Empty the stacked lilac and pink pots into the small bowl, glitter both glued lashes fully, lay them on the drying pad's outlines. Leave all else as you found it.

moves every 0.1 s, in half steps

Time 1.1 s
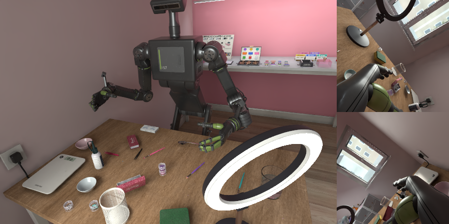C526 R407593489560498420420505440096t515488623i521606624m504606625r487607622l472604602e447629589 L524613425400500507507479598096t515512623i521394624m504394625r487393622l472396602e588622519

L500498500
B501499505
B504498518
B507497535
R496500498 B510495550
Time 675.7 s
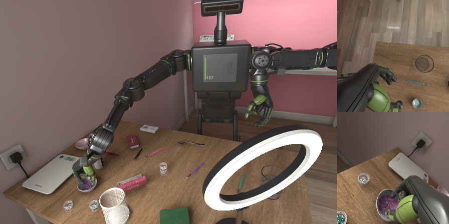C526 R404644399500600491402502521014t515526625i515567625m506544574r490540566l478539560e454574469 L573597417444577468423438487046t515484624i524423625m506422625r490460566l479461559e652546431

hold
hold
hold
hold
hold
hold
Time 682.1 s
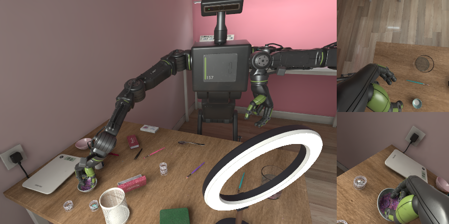C526 R404647399495599484406500534013t515527625i515567625m506544574r490540566l478539560e455575468 L573597417444577468423438487046t515484624i524423625m506422625r490460566l479461559e652546431

hold
hold
hold
hold
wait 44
R504498502
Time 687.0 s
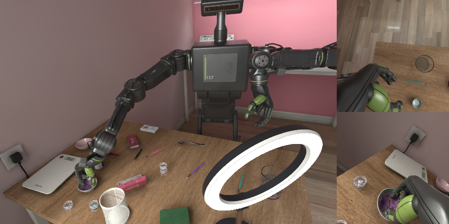C526 R404647399495599484406500534013t515527625i515567625m506544574r490540566l478539560e455575468 L573597417444577468423438487046t515484624i524423625m506422625r490460566l479461559e652546431

hold
hold
R501498503
hold
hold
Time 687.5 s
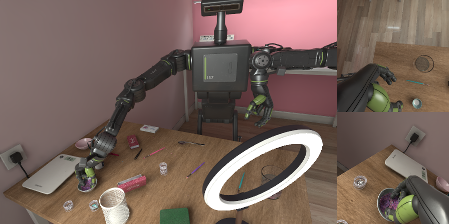C526 R404647399495599484406500534013t515527625i515567625m506544574r490540566l478539560e455575468 L573597417444577468423438487046t515484624i524423625m506422625r490460566l479461559e652546431

hold
Rt500499500
Rt500502500i500499500
Rt500506500i500495500
hold
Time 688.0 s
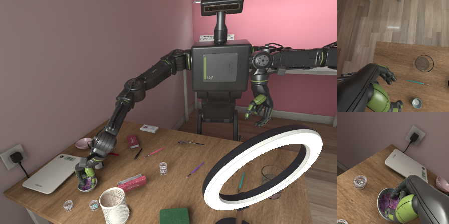C526 R404647399495599484406500534011t515529625i515566625m506544574r490540566l478539560e455575468 L573597417444577468423438487046t515484624i524423625m506422625r490460566l479461559e652546431

Ri500495500
Rt500503499i500497499m500500499r500500499l501500499
Rt500504499i500496499m500500497r500501498l501500498
Rr500500497l500500497
Rm500500497r500500497
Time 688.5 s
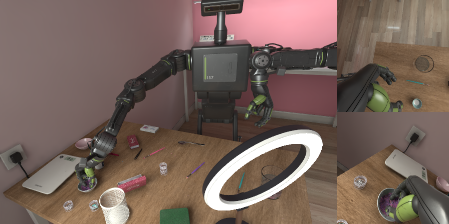C526 R404647399495599484406500534006t515532625i515562625m506544572r490540564l479539558e455575468 L573597417444577468423438487046t515484624i524423625m506422625r490460566l479461559e652546431

Rm500500498r500500497l500500498
Rm500500498r500501498
hold
hold
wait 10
Rt501506499i501495499m500500499l500501499
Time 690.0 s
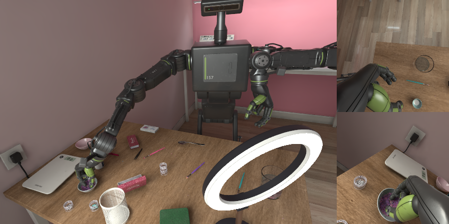C526 R404647399495599484406500534006t515532625i515562625m507544570r490541562l479539556e455575468 L573597417444577468423438487046t515484624i524423625m506422625r490460566l479461559e652546431

Rm500500498r500501499
Rl500501499
Ri501494498r500500499l500500499
hold
Rt500505499i500495499
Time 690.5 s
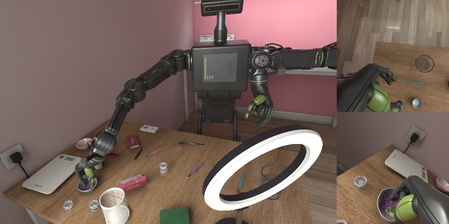C526 R404647399495599484406500534006t515532625i516562625m507544568r490541560l478540555e455575468 L573597417444577468423438487046t515484624i524423625m506422625r490460566l479461559e652546431

Rm500500501l501500500
Rt500506498
R503496503r500500501
Rl500500501
R502496505t501504499i501496499m500500501r500500502l500499501
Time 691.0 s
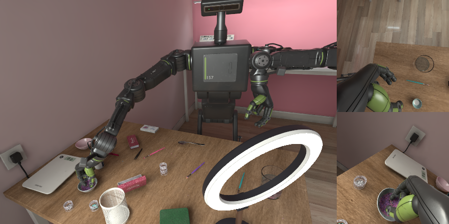C526 R404647399495599484406500534005t515533624i515562626m507544569r490541561l479540555e455575468 L573597417444577468423438487046t515484624i524423625m506422625r490460566l479461559e652546431

R502496505m500500502l500499502
R502496505r500500502
R504496506t500503499m500500502
Ri500497499l500500501
R502496505
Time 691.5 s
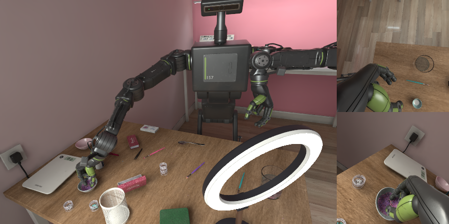C526 R404647400495599484406500534005t515532624i516562626m507544571r490541563l478539557e453575469 L573597417444577468423438487046t515484624i524423625m506422625r490460566l479461559e652546431

R502496505r500500501
R502496505t501506499i501494499r499500500
Rt501507498i501493498m500500498r500500498l501500498
R503496503m500500497l501501498
Rt501506499i501494498r500500498
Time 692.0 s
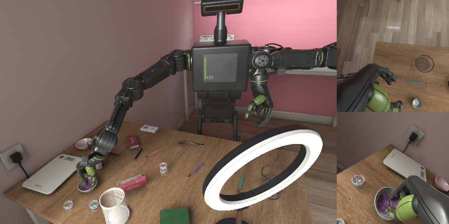C526 R404647401494599484406500534005t515532624i515562626m507544569r490541562l479540556e452574470 L573597417444577468423438487046t515484624i524423625m506422625r490460566l479461559e652546431

Ri501495499
Ri501494499
hold
Rt500505499i500495499
R504498502m500500501
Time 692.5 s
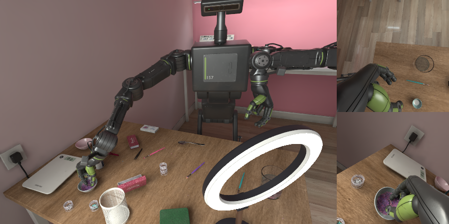C526 R404647401494599484406500534005t515533625i516562626m507544569r490541561l479540556e452574470 L573597417444577468423438487046t515484624i524423625m506422625r490460566l479461559e652546431

Rm500500502r500500501l500499501
hold
Rt501504499i501496499m499500502r500500502
Rl500500501
hold
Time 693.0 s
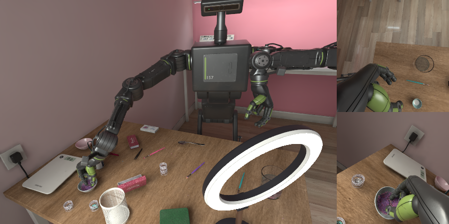C526 R405647401494599484406500534005t515533625i516562626m506544571r490541563l479539557e452574470 L573597417444577468423438487046t515484624i524423625m506422625r490460566l479461559e652546431

Rt500504499i500496499m500500501r500500501
Rl501500501
Rm500500501
hold
hold
hold
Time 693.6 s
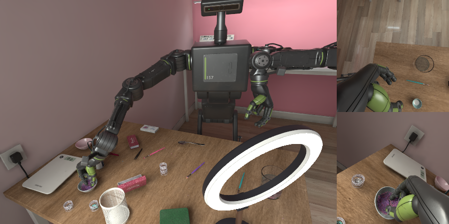C526 R405647401495599484406500534005t515533625i515562626m506544572r490541564l479539558e452574470 L573597417444577468423438487046t515484624i524423625m506422625r490460566l479461559e652546431

hold
hold
Rr500500501
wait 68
R502494501
R502492501
